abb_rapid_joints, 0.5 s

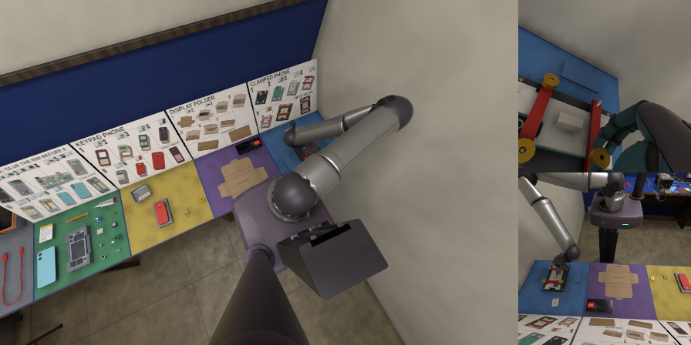R joints 75 82 42 117 54 -79 -20, 304 -284 81, 0 -4 -100, -26 -96 4, 18, tips 15 30 124, 24 62 125, 6 63 125, -10 43 56, -22 42 51. Torso joints 874. Base. Camera -8 130 931, 33 -14 -93, -39 -92 0
MoveAbsJ [74.7,81.7,41.5,116.7,54.2,-79.3,-19.6], vmax, fine, tool0;
g_MoveTo 17.5;
Set_thumb [14.9,30.0,123.9];
Set_index [23.6,62.1,125.2];
Set_middle [6.0,62.9,125.5];
Set_ring [-9.8,42.6,55.7];
Set_little [-22.0,41.8,51.1];
Set_torso [873.9];
Set_base [0.0,0.0,0.0];

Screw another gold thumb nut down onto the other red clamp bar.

MoveAbsJ [75.1,82.5,39.5,117.9,51.6,-78.8,-18.3], vmax, fine, tool0;
g_MoveTo 2.6;
Set_thumb [14.9,39.9,120.9];
Set_index [23.6,57.1,124.2];
Set_middle [6.0,56.9,122.5];
Set_ring [-10.6,42.4,55.8];
Set_little [-21.5,41.0,51.5];
Set_base [0.1,0.2,0.0];
